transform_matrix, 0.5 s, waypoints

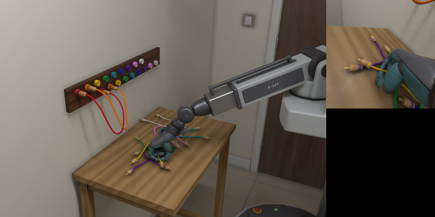R 568 389 -5, -11 21 -97, 89 46 -1, 0, tips 18 39 103, 19 54 103, 7 33 80, -8 30 73, -17 31 64. Base. Camera 84 1475 784, 36 -84 -42, -92 -40 1
matrix: -0.444 0.889 -0.114 0.568 0.864 0.459 0.208 0.389 0.237 -0.006 -0.972 -0.005; gripper: 0.000; thumb: 0.018 0.039 0.103; index: 0.019 0.054 0.103; middle: 0.007 0.033 0.080; ring: -0.008 0.030 0.073; little: -0.017 0.031 0.064
base: 0.000 0.000 0.000

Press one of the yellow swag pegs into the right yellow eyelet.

matrix: -0.445 0.888 -0.114 0.555 0.864 0.459 0.208 0.377 0.237 -0.006 -0.971 0.006; thumb: 0.019 0.049 0.098; index: 0.022 0.044 0.096; middle: 0.007 0.032 0.073; ring: -0.008 0.028 0.065; little: -0.016 0.030 0.059
